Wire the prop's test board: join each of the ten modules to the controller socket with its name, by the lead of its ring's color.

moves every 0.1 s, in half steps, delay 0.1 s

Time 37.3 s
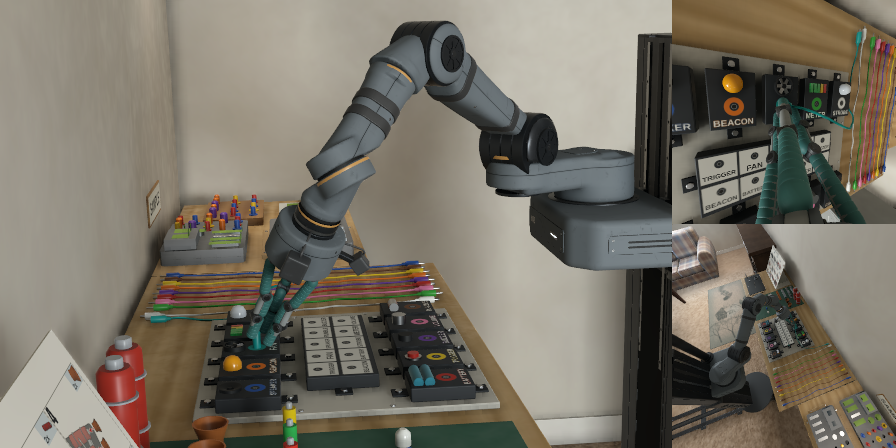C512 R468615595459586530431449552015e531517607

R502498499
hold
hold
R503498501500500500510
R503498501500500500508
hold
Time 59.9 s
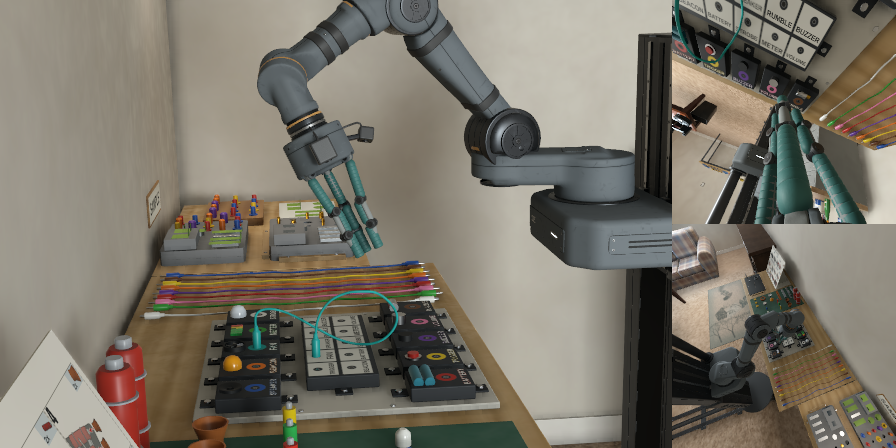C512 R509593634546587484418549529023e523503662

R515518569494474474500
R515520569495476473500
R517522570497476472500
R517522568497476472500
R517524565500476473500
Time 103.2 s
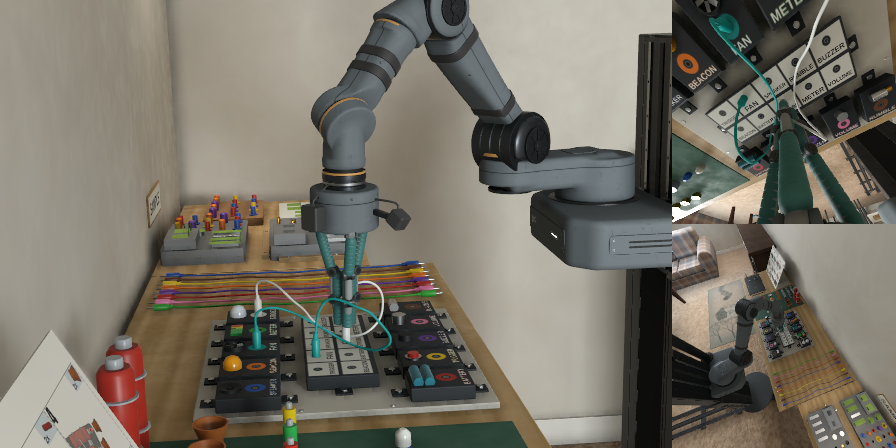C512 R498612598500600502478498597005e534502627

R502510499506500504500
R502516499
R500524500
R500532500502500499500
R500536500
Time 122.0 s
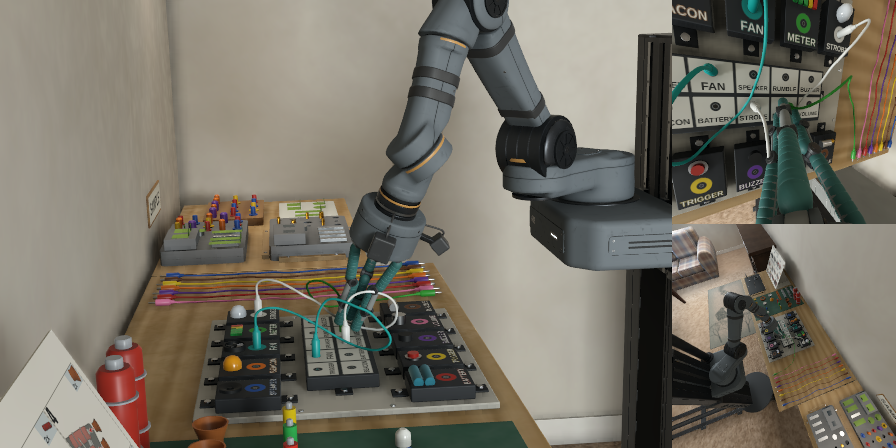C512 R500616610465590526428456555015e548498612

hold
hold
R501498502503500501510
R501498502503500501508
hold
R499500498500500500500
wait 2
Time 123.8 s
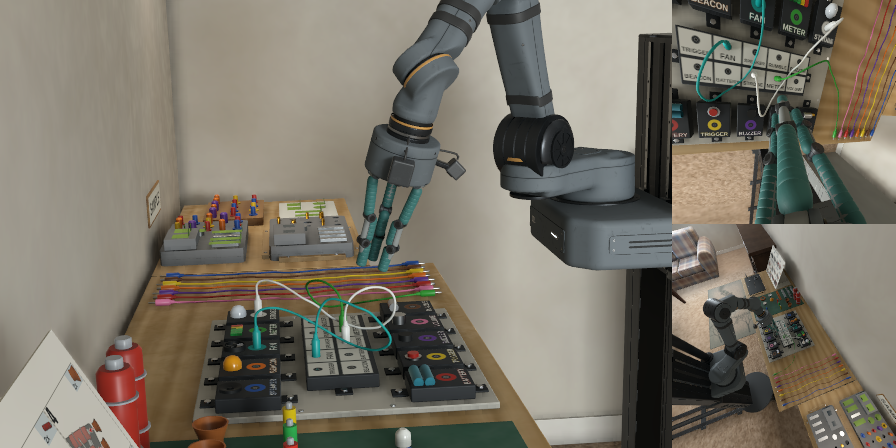C512 R511591613478597513418474550023e564486637

R505496554485484470500
R504498556485484470500
R504500556486484469500
R505502554486484469500
R504502552487484471500
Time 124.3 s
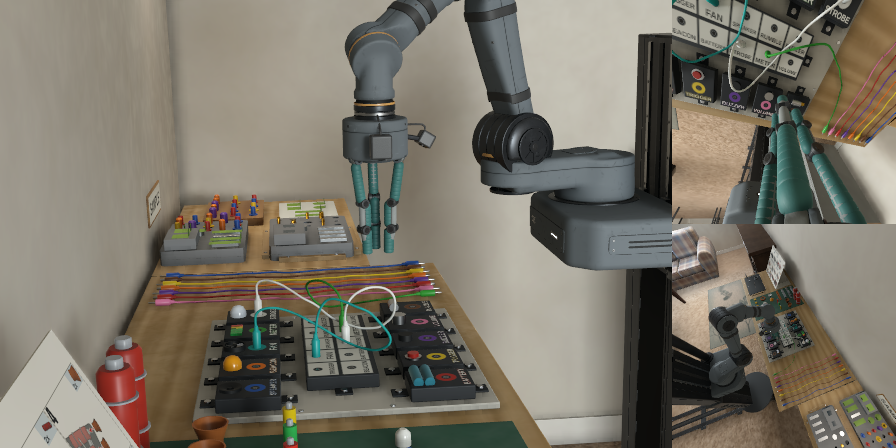C512 R512590628505600498408505539023e553487651

R505504554489484470500
R505506554491484469500
R502510553491484469500
R504512552491484469500
R505512554494484470500
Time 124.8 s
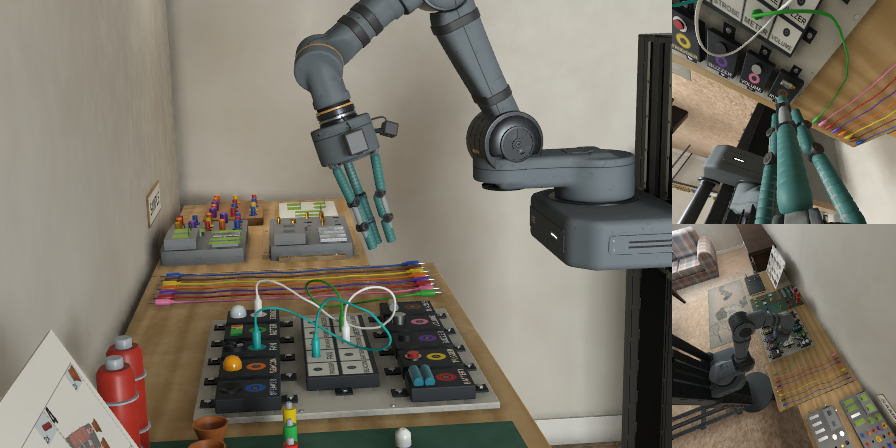C512 R513592642535593491409536523023e535493660

R504514552495486469500
R504518552495486469500
R502520553495484469500
R502518553497484468500
R504518552498484470500
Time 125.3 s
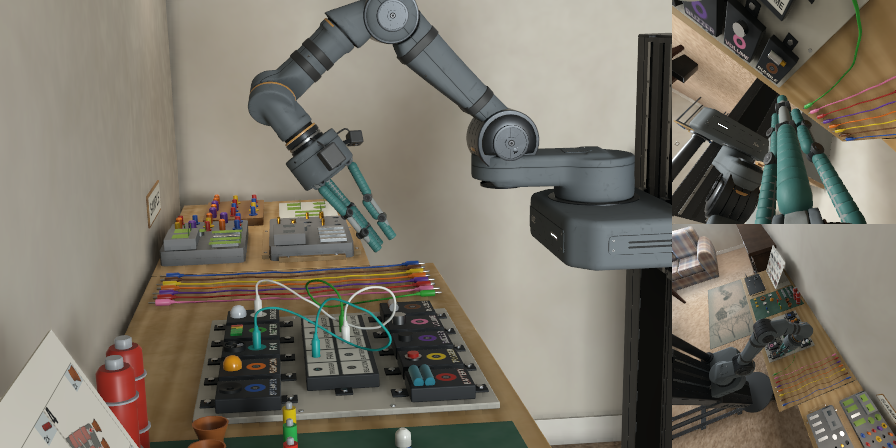C512 R514596657562578493422563507023e516509667

R506520551500484469500
R507524548500484469500
R508534538502488468500
R514542529502492468500
R517546516502494472500
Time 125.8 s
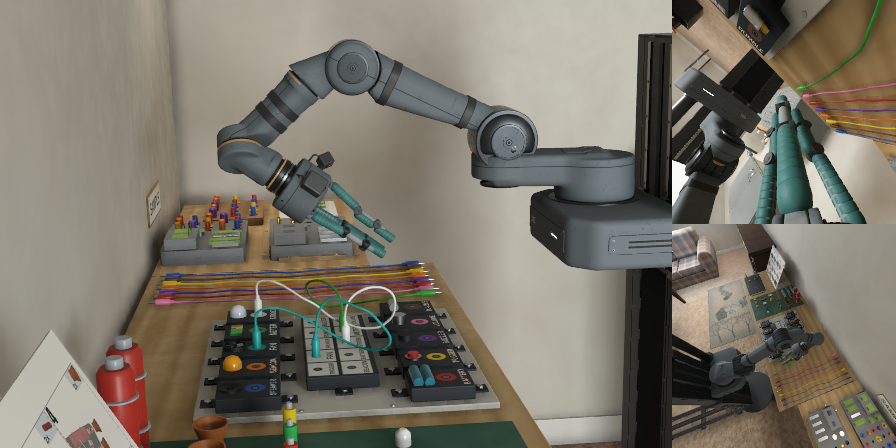C512 R516604670584555502445584498023e502532670

R517544507501496479500
R513534503502498486500
R510522502502500490500
R504512500
hold
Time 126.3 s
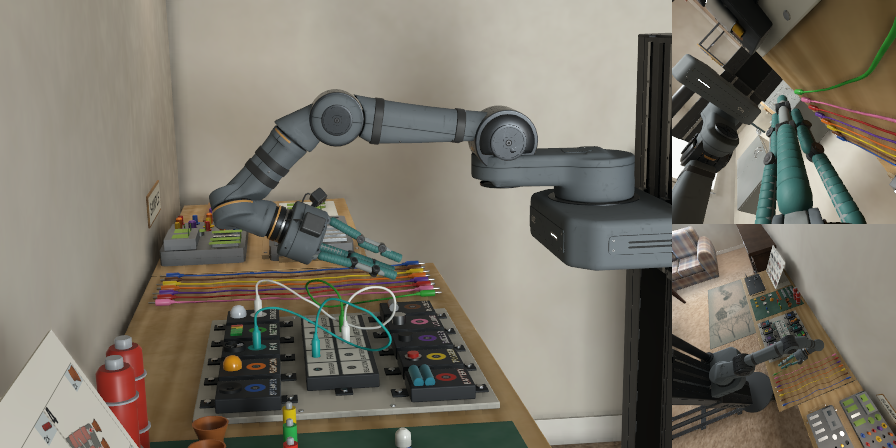C512 R520613672592540505460592498023e498546669

hold
hold
R514506511500498500500
R529512521500496500500
R541516528498494501500
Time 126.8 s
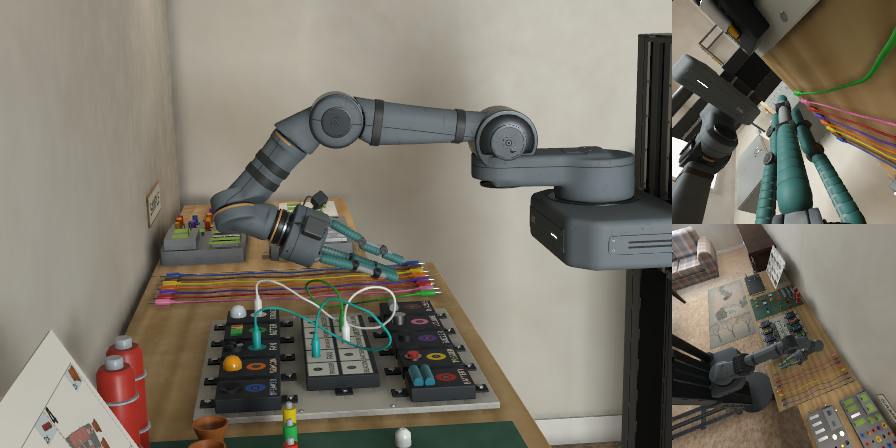C512 R522614673591540506460592498023e498544670

R546520533498494501500
R539526523
R525530510501498502500
R514528502
R508522498
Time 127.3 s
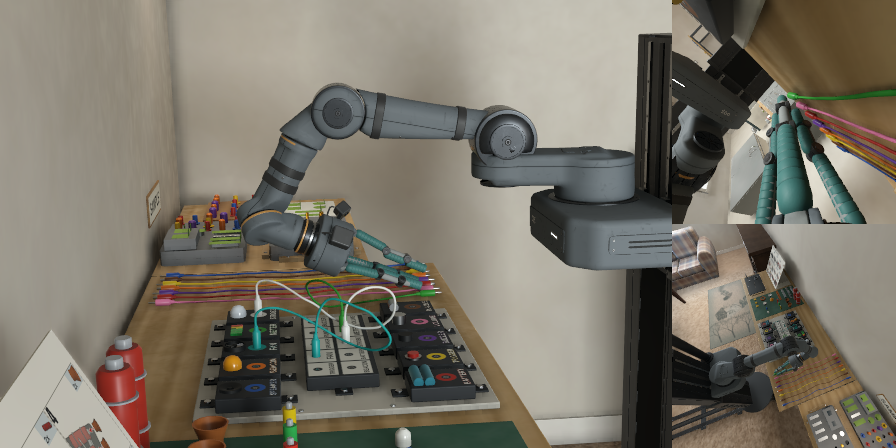C512 R532621679591541509460591496023e499544672

R503516501
R500510500500500500477
R500506500
R500506500
hold
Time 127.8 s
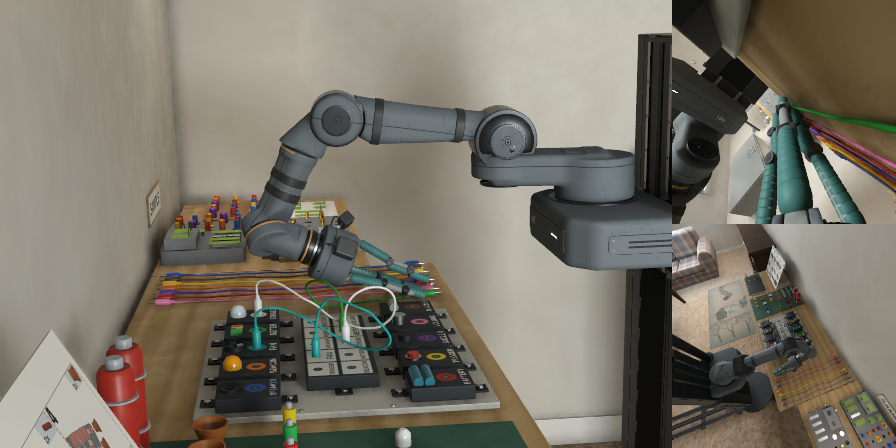C512 R533625679591541509460591496016e498546672

R498506501
hold
hold
hold
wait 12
R497476499497498504500
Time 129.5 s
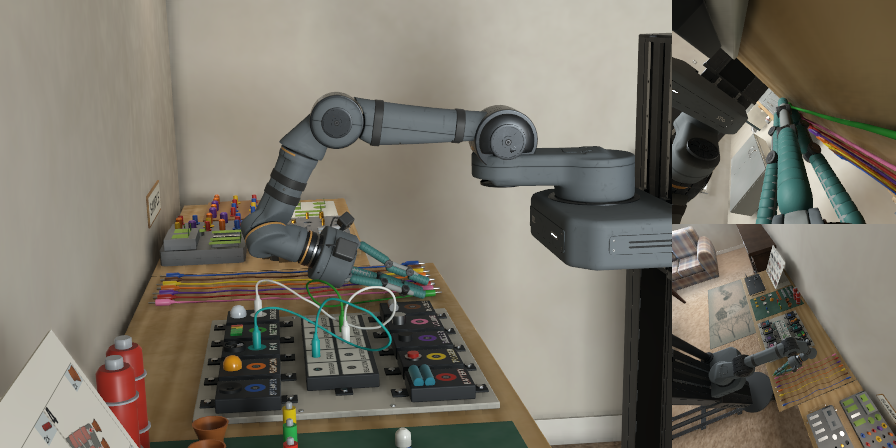C512 R533625678591540509460592496014e498546672

R495442496496496506500
R493416490495496512500
R487406484494494514500
R476406479491492518500
R466414468489490522500
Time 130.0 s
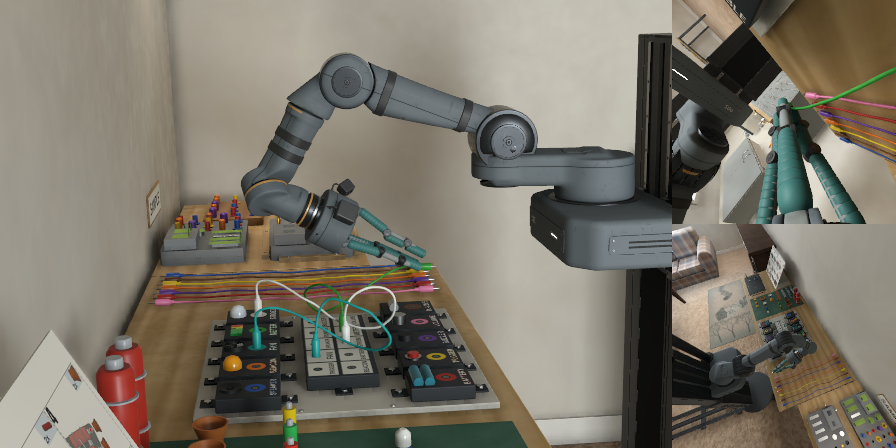C512 R530606676585551510450586490014e507521670

R459432460488488524500
R452452455487486527500
R449466452485486528500
R447474453485486528500
R447478453484486531500
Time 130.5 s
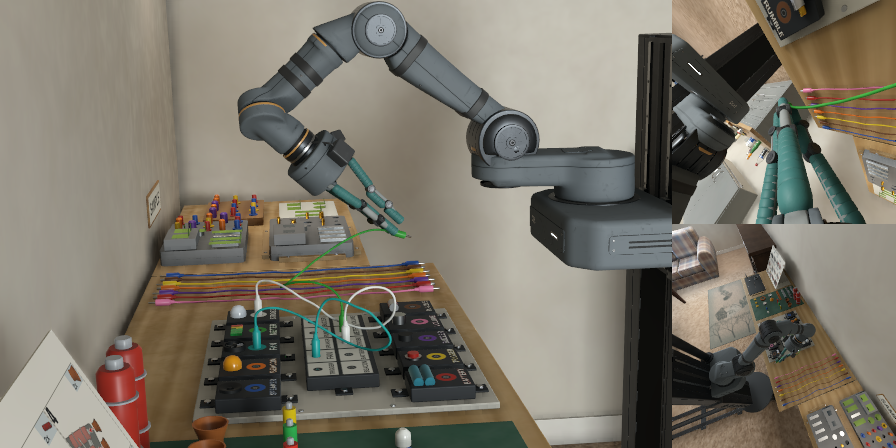C512 R517591664567573512432568472014e518506663

R446482451484486531500
R446484451484486531500
R446486451484486531500
R447490453484486531500
R447494453483484529500
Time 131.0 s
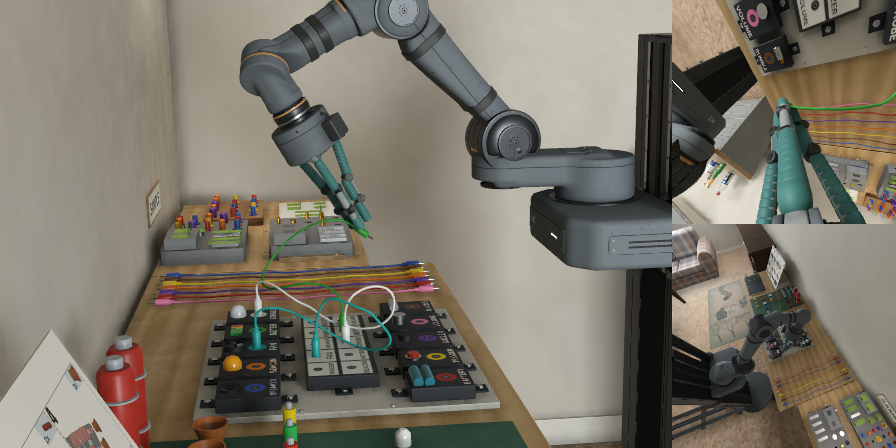C512 R502586651542590507421541454014e526500658

R446500451483484529500
R443502450482486531500
R443506450482486531500
R444508452481484530500
R444512452481484530500
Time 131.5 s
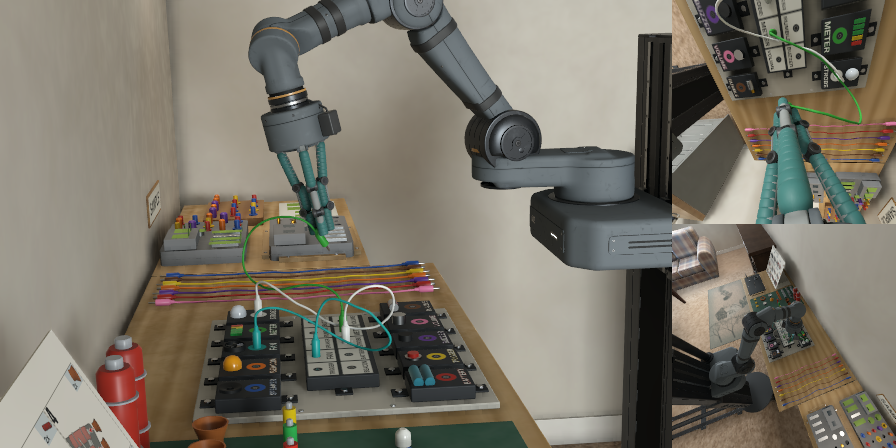C512 R487586637515599497422510438014e530497656

R442514453481486530500
R444518452481486530500
R448526455481486530500
R452544459481486530500
R459562467482486527500
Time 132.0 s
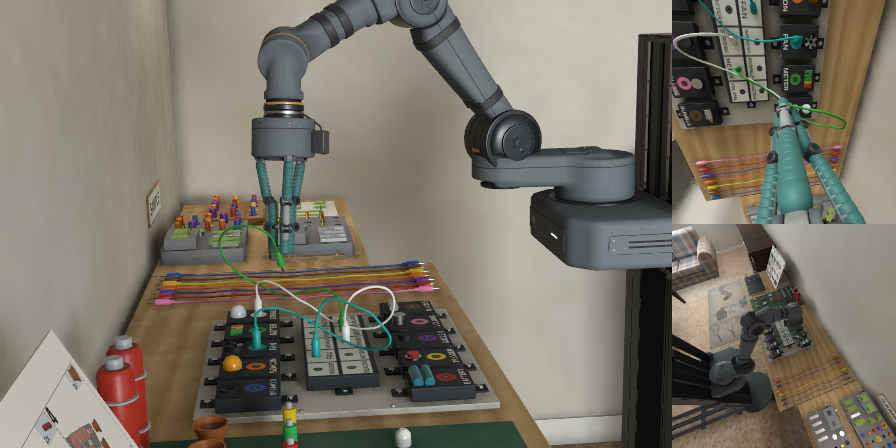C512 R472592624490598480434479428014e530497656

R472566476484488522500
R483560488488492517500
R491546496492496511500
R496532497495498507500
R500516500
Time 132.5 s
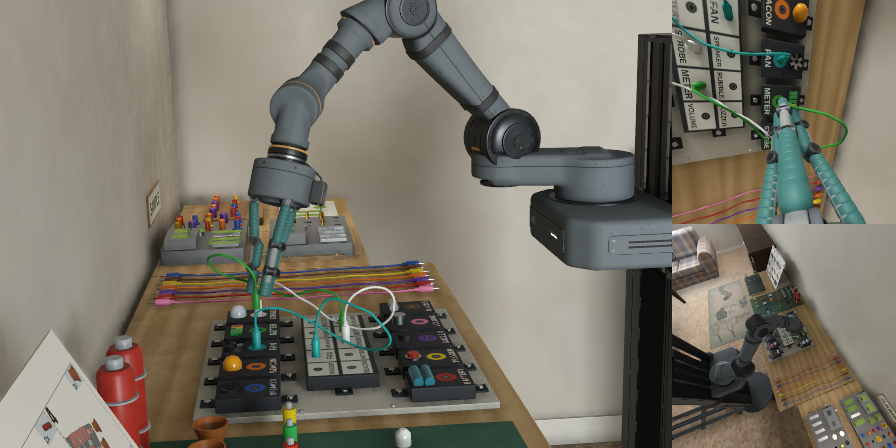C512 R466606619476592469444461427014e526502658

hold
R501500502
hold
hold
hold
hold
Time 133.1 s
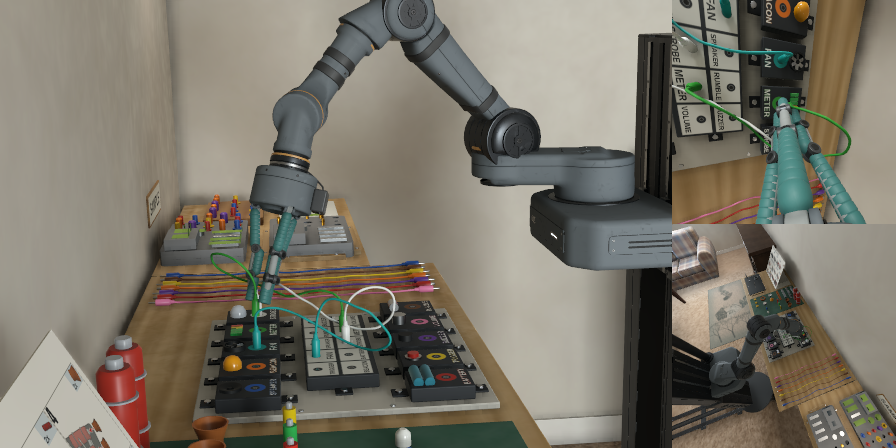C512 R466608619476592468445460427014e526502659

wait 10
R500504504495500496500
R502506508491500491500
R501508506492498493500
R499508503
R501508497
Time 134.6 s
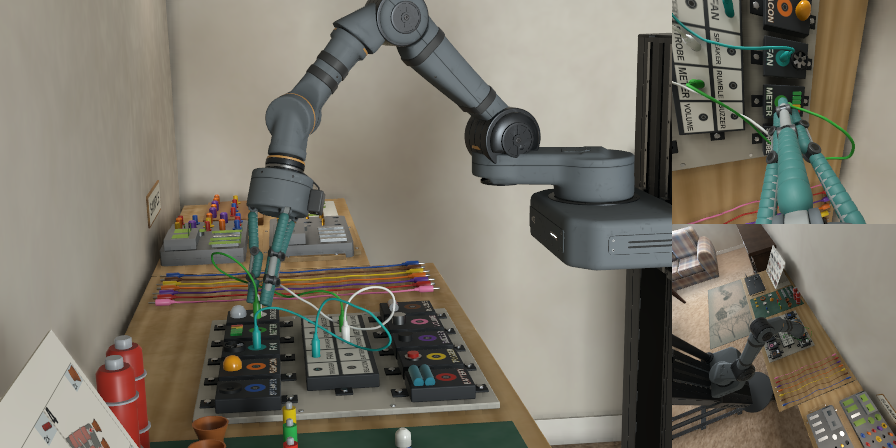C512 R466609620480591464443459428014e523504662

R500508500
R498508501
R498510501
R500510500
R500510500
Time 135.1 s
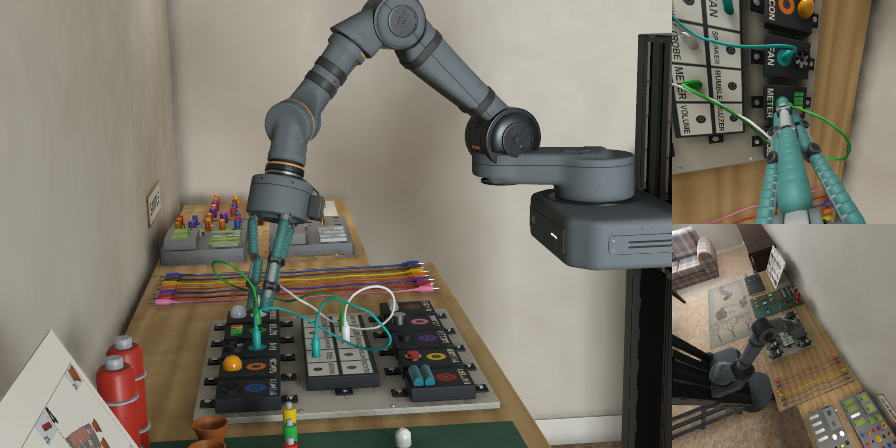C512 R466612620480591464443459428014e523506661

hold
hold
hold
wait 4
R498508501
R500514500e498512505
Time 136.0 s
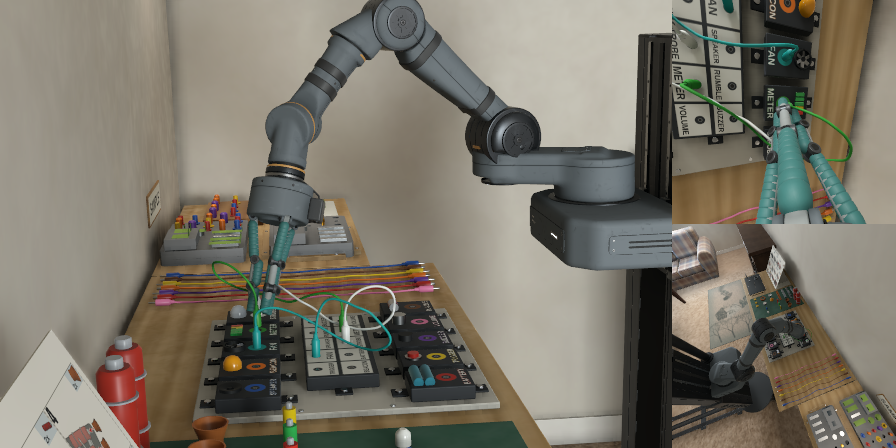C512 R466613620480591464444459428014e522506661

R500516500e499514507
R500518500
R500522500
R500522500
hold
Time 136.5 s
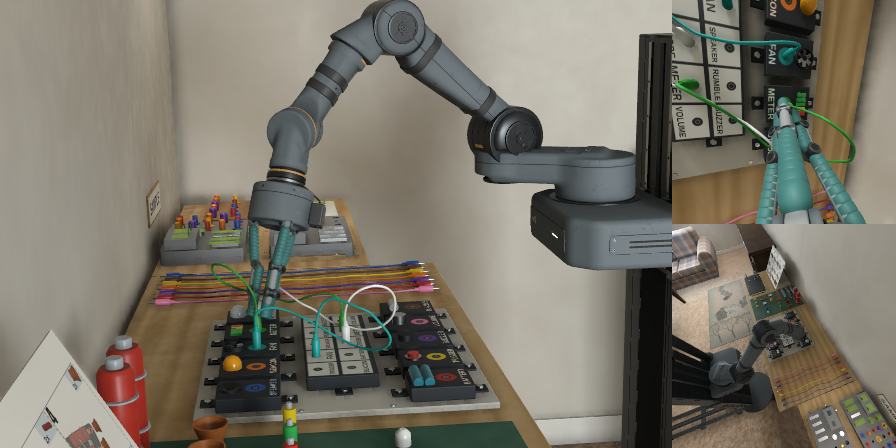C512 R466614620479590463444457429014e522508663

hold
hold
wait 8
R500510500
R500498500
R500496500
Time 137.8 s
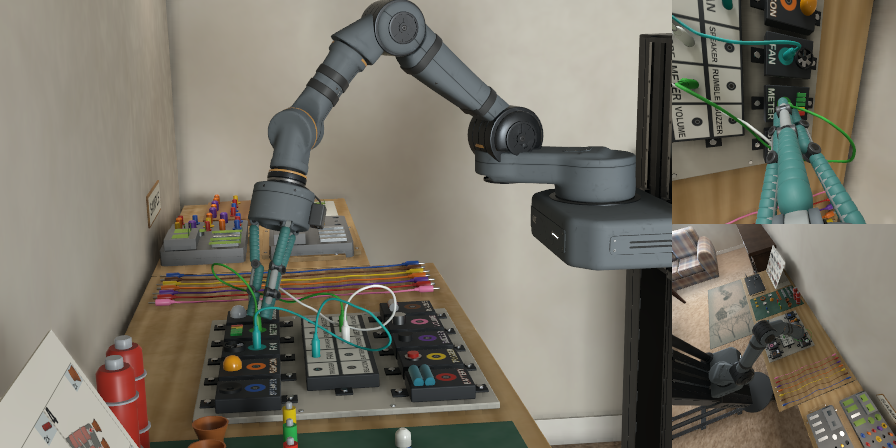C512 R466614620479591463444458429014e522508662

hold
hold
hold
hold
hold
R500496500498500501510
